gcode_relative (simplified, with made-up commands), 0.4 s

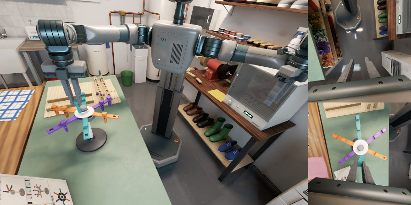R 705 -224 1218, -2 0 -100, -52 86 1, 17. L 362 553 1272, -1 1 -100, -70 71 1, 44. Base. Camera 1033 218 1595, -76 -24 -60, -37 92 10

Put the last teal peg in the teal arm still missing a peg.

T1 G91 G1 X39.9 Y52.9 Z-26.7 A-0.3 B-0.1 C10.1 S9.0
T2 G91 G1 X0.1 Y0.7 Z-0.3
